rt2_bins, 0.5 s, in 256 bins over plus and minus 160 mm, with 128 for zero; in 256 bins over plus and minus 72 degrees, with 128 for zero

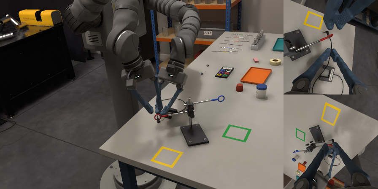R 516 -403 127, 21 21 -96, -77 -57 -29, 17. L 490 -335 60, -8 -59 -81, -98 -11 18, 1. Camera 1012 -1060 617, -56 68 -47, 80 58 -12

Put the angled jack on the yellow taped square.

0 147 115 103 141 144 137 140 130 126 128 128 128 128 255
